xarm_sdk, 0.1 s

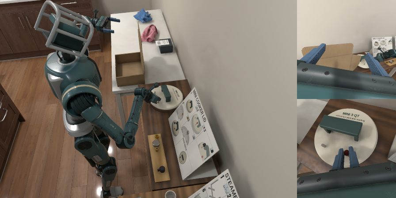R 490 -27 80, 61 28 -74, 42 -91 0, 14. L 359 435 399, 82 -57 -7, -57 -81 -13, 110. Base. Camera 132 -1039 1196, 19 67 -72, 94 -33 -5
right.set_servo_cartesian([490.3, -27.1, 80.3, 179.7, -42.4, 24.8])
right.set_gripper_position(110)
left.set_servo_cartesian([359.1, 435.5, 398.5, -118.0, -81.4, -96.8])
left.set_gripper_position(850)
base.move(0.0, 0.0, 0.0)

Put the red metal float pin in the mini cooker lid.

right.set_servo_cartesian([489.7, -27.0, 74.8, 179.7, -42.4, 24.7])
right.set_gripper_position(4)
left.set_servo_cartesian([359.1, 435.5, 398.5, -117.9, -81.5, -96.8])
base.move(-0.1, -0.1, 0.0)
